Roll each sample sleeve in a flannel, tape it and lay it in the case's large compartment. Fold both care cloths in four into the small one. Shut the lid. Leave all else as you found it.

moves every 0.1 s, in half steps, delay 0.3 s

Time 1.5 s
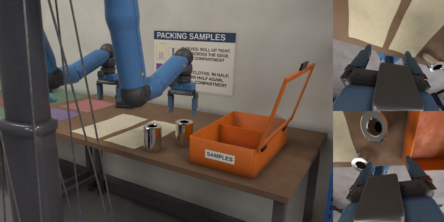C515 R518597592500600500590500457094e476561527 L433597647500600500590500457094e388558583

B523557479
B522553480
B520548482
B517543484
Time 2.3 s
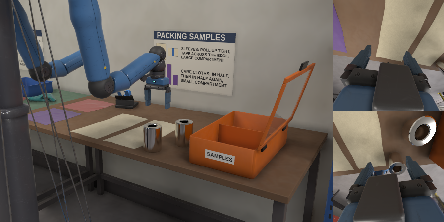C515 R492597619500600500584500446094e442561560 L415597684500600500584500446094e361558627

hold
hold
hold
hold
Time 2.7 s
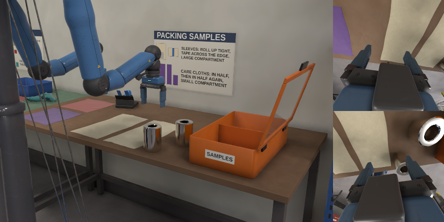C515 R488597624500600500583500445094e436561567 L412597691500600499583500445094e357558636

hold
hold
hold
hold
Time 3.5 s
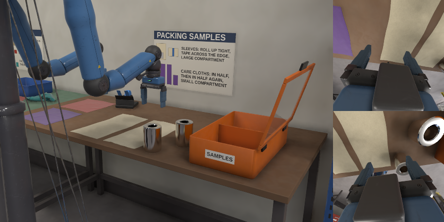C515 R488597623500600500583500445094e436561567 L412597690500600500583500445094e357558636

R482500505503528484500 L469512480
R482500503501528482500 L469514478
R486500501501528484500 L471514476
R488502499503528484500 L471514478
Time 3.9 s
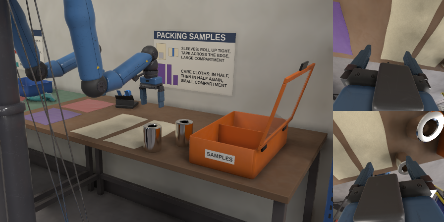C515 R487597623506600501576496435094e434561565 L409599687500600500583500445094e354559634

R488504499503528484500 L473514478
R488506497501528484500 L473514478
R488504495501530484500 L471514478
R488504493503530484500 L469514478
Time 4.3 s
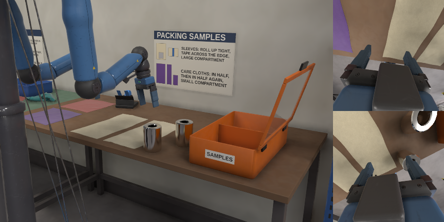C515 R483597624519598499559488420094e429562561 L402602682500600500583500445094e348561628

R489506491503528484500 L469514478
R491506489501528484500 L471514478
R491508489501528484500 L471514478
R491508489503528484500 L471514478
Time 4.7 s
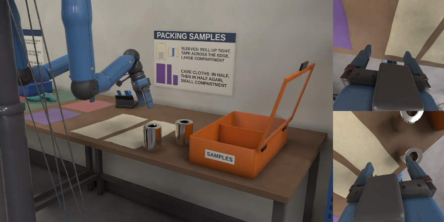C515 R481598623531595495537483409094e427562558 L396605677500600500583500445094e342562622

R491508487503528484500 L471514478
R491508485501528484500 L471514478
R493510486501528484500 L471514478
R493510486501528484500 L471514478
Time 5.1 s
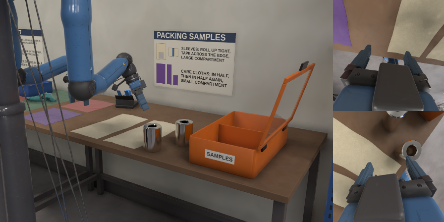C515 R479600620541591488514481403094e425562555 L389608672500600500583500445094e336562616

R491510483501528484500 L471514478
R491510483503528484500 L471514478
R493512484503528484500 L471514478
R491512483501530486500 L471514478
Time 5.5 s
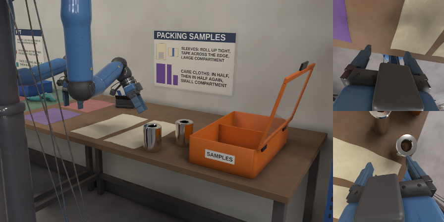C515 R477602617548585479490482402094e425562553 L383612667500600500583500445094e330562610

R491512483501530486500 L471514478
R493514482503526484500 L471514478
R500522476505522482500 L471514478
R508528468505518482500 L471514478
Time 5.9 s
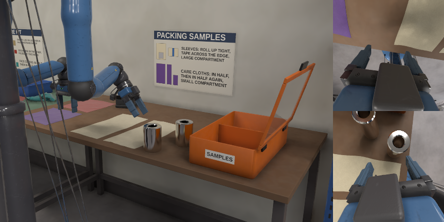C515 R475605613552579469466486407094e425562554 L377615662500600500583500445094e325560603

R516536463505516484500 L471514478
R523538459505516484500 L473514478
R516524473505510490500 L483508487
hold
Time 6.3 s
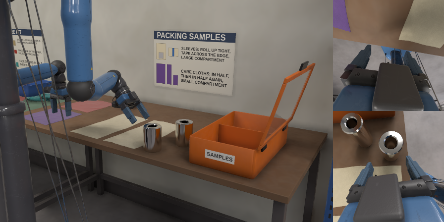C515 R476610607557573463450495414094e425562552 L370618658500600500583500445094e320559597

hold
hold
hold
hold
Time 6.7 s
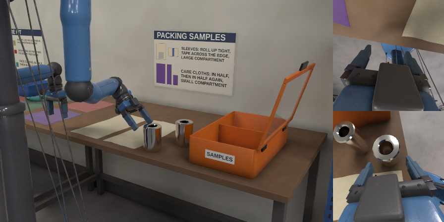C515 R479615603559571461445500417094e424562549 L367619655500600500583500445094e318557593

R521526483
R544550471
R544550469
R536540476
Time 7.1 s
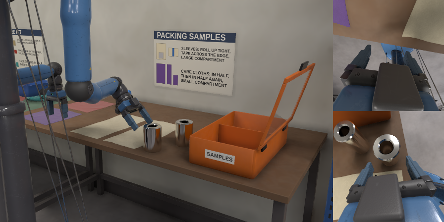C515 R479615603559571461445500417094e424562549 L367619656500600500583500445094e318557593

R525530484
R517520489
R508510495
R502502498
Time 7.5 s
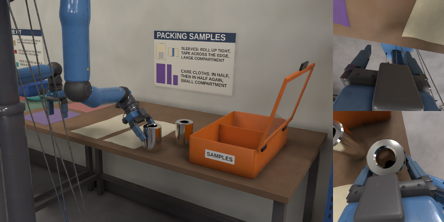C515 R488626596558571461444500417094e423562549 L367619655500600500583500445094e318557593

hold
R500500500500500500460
R500500500500500500460
R500500500500500500460
R500500500500500500460 L500500500
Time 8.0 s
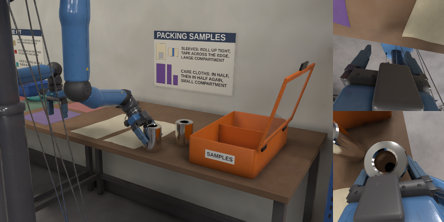C515 R490628595559571461445500417094e423562549 L367619655500600500583500445094e318557593

R500500500500500500490
R500500500500500500490
R500500500500500500490
hold
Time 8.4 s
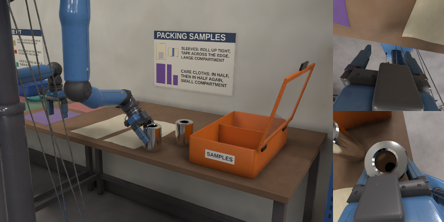C515 R490628595559571461445500417084e423562549 L367620655500600500583500445094e318557593

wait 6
R500490500
R500482500
R500474500
R498472500
R496474502
hold
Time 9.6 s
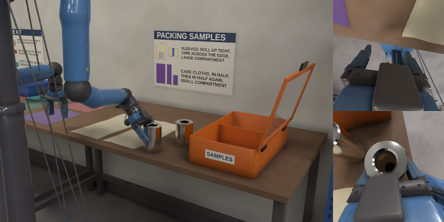C515 R490626595558572461445500417084e422562549 L368620656500600500583500445094e318557593

hold
hold
R500494502
R498494502498500498500
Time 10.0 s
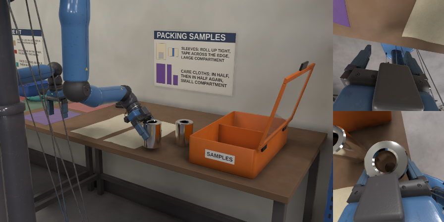C515 R489623595558571461445500417084e422562548 L367619655500600500583500445094e318557593

B502501500
B509503500
B518506500
B527509500
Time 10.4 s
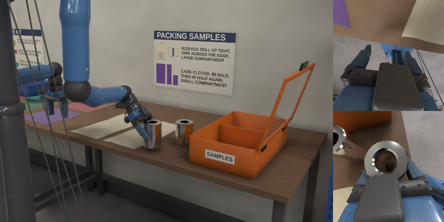C515 R490624595559571461445500417084e422562548 L368619656500600500583500445094e318557593

B532510501
B534511501
B533511500
B528509500
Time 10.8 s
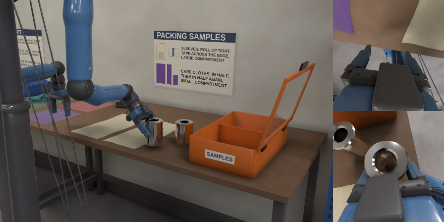C515 R492623603559571461445500417084e424562555 L370619664500600500583500445094e320557600

R496492494 B521506500
B512504500
hold
hold
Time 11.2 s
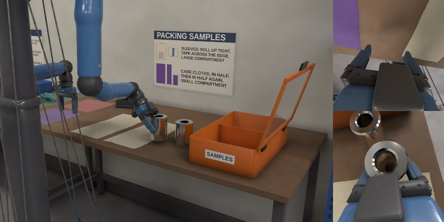C515 R496624620559571460445499417084e428562570 L374620680500600499583500445094e324557615

hold
R496492500500500498500
hold
hold
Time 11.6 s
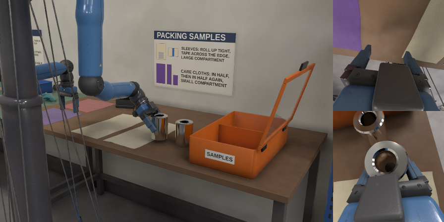C515 R497624620559571461445500417084e429562573 L374619680500600500583500445094e325557618

hold
R498494500
hold
hold
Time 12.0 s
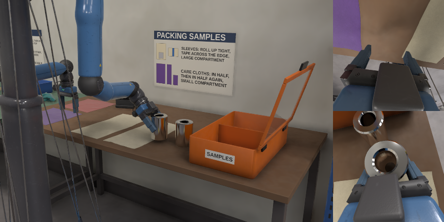C515 R497623621559571461445500417084e429562573 L374620681500600500583500445094e325557618

R491490511507500510500
R488486527515500523500
R488484533518500527500
R486486531518500527500
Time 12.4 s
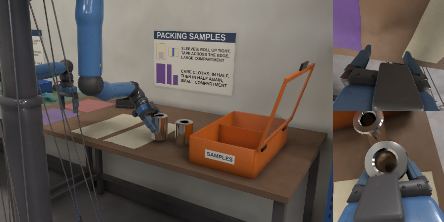C515 R496623621558572461445500417084e429562573 L374619680500600500583500445094e325557618

R486488527518500527500
R486488527518500527500
R486488527518500527500
R486488529518500525500
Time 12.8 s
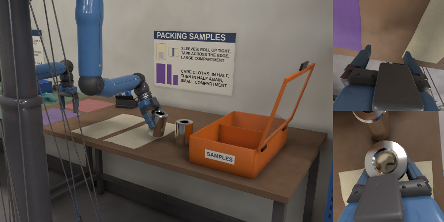C515 R494622627540587473445500417084e429562575 L374620681500600500583500445094e325557618

R486490529518500525500
R486492527518500527500
R486492527518500527500
R486492527518500527500
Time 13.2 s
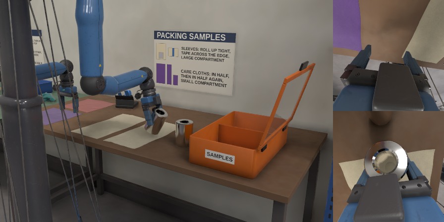C515 R491621634521597486445500417084e430562578 L374619680500600500583500445094e325557618

R484494525518500527500
R486494525518500527500
R486496525518500527500
R488496527518500527500
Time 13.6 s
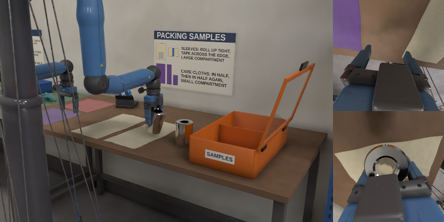C515 R488621640499600501445500417084e433562581 L374620681500600500583500445094e325557618

R486498525518500527500
R487500523518500527500
R487502523518500527500
R487502523518500527500
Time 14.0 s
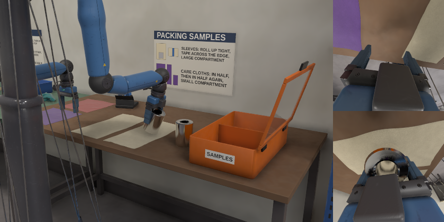C515 R485622646477596515445500417083e437562585 L374620681500600500583500445094e325557618

R487508521518500527500
R489518523520500527500
R489526523520500529500
R489534521518500529500
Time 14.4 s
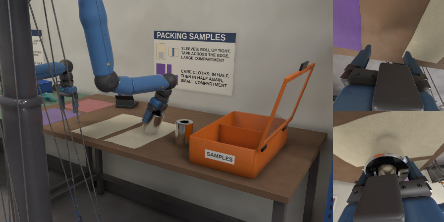C515 R482622651458586527445500417083e442561588 L374619680500600500583500445094e325557618

R493532514513500521500
R496526506507500510490
R492522501506500504490
R490522503506500504490
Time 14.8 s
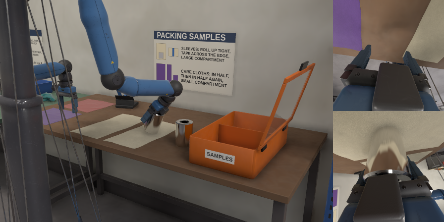C515 R480623656444574537445499417085e449560592 L373620680500600500583500445094e325557618

hold
hold
hold
hold
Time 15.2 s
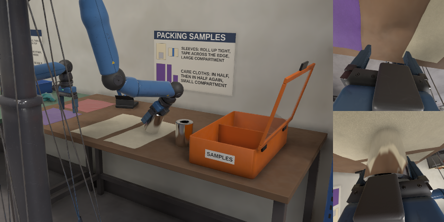C515 R481623656444574538444500417085e450560592 L374619680500600500583500445094e325557618

R496508500502500504500
R498496498500500498500
R496496500496500494500
R494498502493500490500
R492502501489500485500
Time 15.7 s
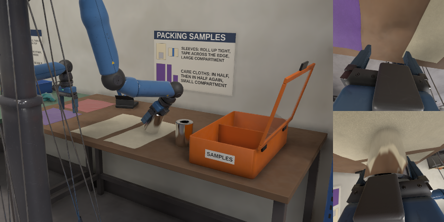C515 R481623656444574538444500417085e449560592 L374620680500600500583500445094e325557618

R490504501487500481500
R490504503487500481500
R494504506489500481500
R494506506487500479500
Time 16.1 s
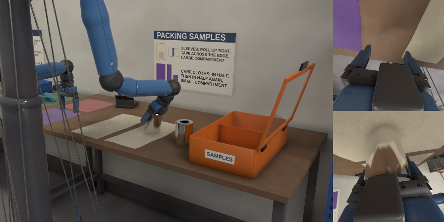C515 R480624656449579534444500417084e446561591 L374619681500600500583500445094e325557618

R494506504487500479500
R494504502489500483500
R494500502491500485500
R496500500
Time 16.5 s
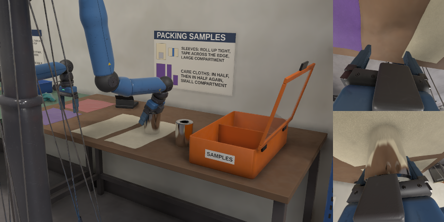C515 R478627657461588526444500417084e442561589 L374619681500600500583500445094e325557618

R498504500498500498510
hold
hold
R498504500
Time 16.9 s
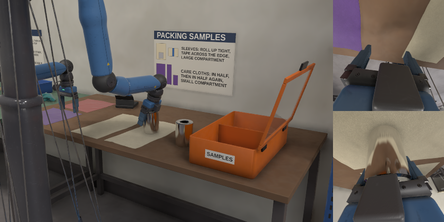C515 R477628658470593521444501417084e440562589 L374619680500600500583500445094e325557618

hold
hold
hold
hold
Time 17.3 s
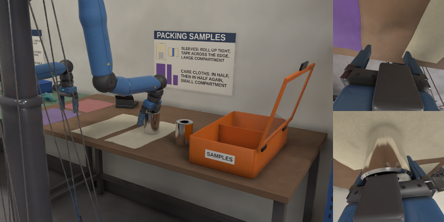C515 R477628658470593521444500417094e440562589 L374620680500600500583500445094e325557618

hold
R504484496
R506470494500502500500
R508472499504514504500
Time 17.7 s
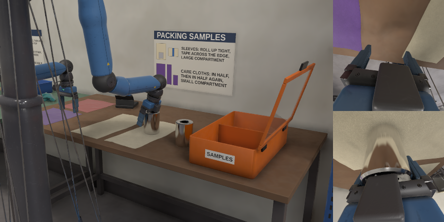C515 R477628658470593520444500417094e440562589 L374619680500600500583500445094e325557618

R510482501507524508500
R510490503507528510500
R510492503509530511500
R510494501511530509500
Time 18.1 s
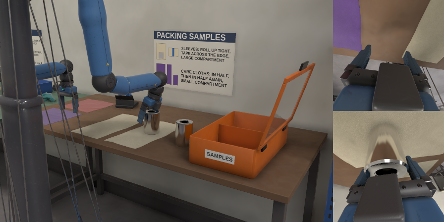C515 R478624658470593523440500420094e439562588 L374620681500600500583500445094e325557618

R508498501513530509500
R506500498515530509500
R508498497516528507500
R508500497514528507500
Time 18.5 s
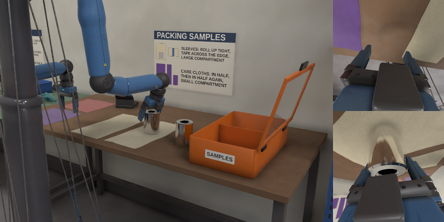C515 R480622658470588536424501435094e437562585 L374620680500600500583500445094e325557618

R508500497513530509500
R508500497515530509500
R508500497516528507500
R506502496520524505500
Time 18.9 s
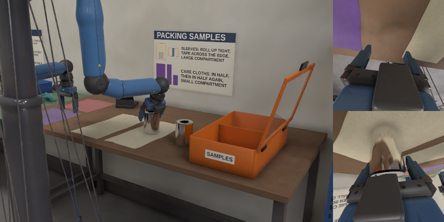C515 R482622658474581552411502454094e432562581 L374619680500600500583500445094e325557618

R504502494522520505500
R503502492524518506500
R503502492524518504500
R502502494524518504500
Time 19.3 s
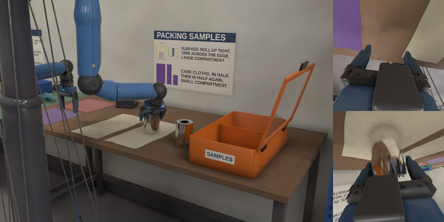C515 R484622657483572567403500474094e427562578 L374620680500600500583500445094e325557618

R500504496524516504500
R500506498526512504500
R500506498530508502500
R500506500532506502500
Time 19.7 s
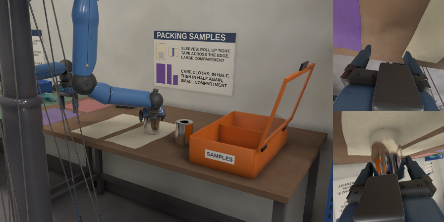C515 R484623655491558581401500488094e422561576 L374619680500600500583500445094e325557618

R502506500530506502500
R502502500518504499500
hold
hold
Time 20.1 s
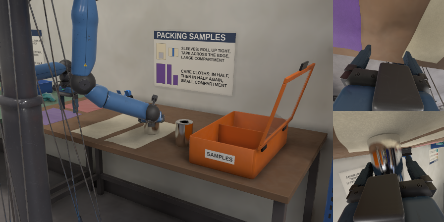C515 R484624655496538592400500496094e422561578 L374619680500600500583500445094e325557618

hold
hold
R501508516
R500516530
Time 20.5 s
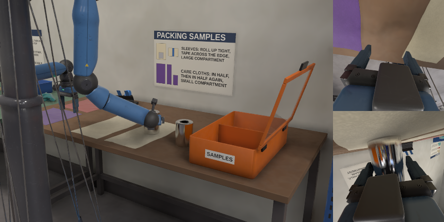C515 R485624655498531595400500498094e423562578 L374620680500600500583500445094e325557618

R500514528
R501510518
hold
R500500502
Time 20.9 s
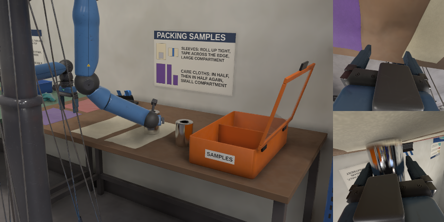C515 R484626658498531595400500497094e425562579 L374619680500600500583500445094e325557618

R500498500500500500460
R500500500500500500460
R500500500500500500460
R500500500500500500460
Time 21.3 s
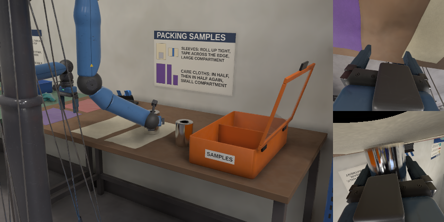C515 R485628661498531595400500497094e427562579 L374620680500600500583500445094e325557618

R500500500500500500490
R500500500500500500490
R500500500500500500490
hold
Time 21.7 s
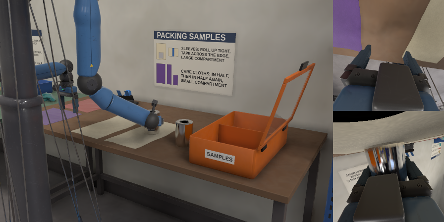C515 R485627661498531595400500498084e427562579 L374620680500600500583500445094e325557618

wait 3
R498488500488494493500
R496478500477488487500
R498472500473486484500
R496472496473486484500
R496482494475486484500
R496494494475486486500
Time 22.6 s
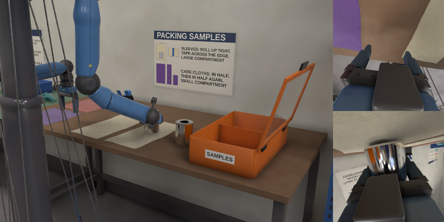C515 R484626661495540592400504493084e425562578 L374620681500600500583500445094e325557618

R498500496475486486500
R498500496475486486500
R496500496475486486500
R498498496475486484500
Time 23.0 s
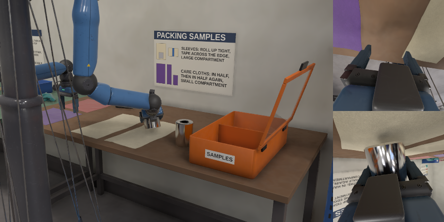C515 R483624660491559580403513480084e423561576 L374619681500600500583500445094e325557618

R498496494475486484500
R498496494475488486500
R498498494475488486500
R498498494475486484500
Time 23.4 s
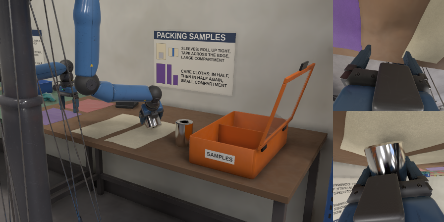C515 R483625659490575566408518466084e425562576 L374620681500600500583500445094e325557618

R498496494475486484500
R498494494475486486500
R498496494475486486500
R500496494475486486500
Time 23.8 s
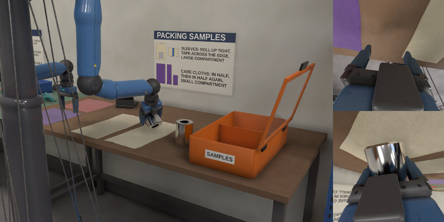C515 R483626658494587549414520453084e428562577 L374620681500600500583500445094e325557618

R500496494475488486500
R500494494475488484500
R498496494475486486500
R498494494475486486500
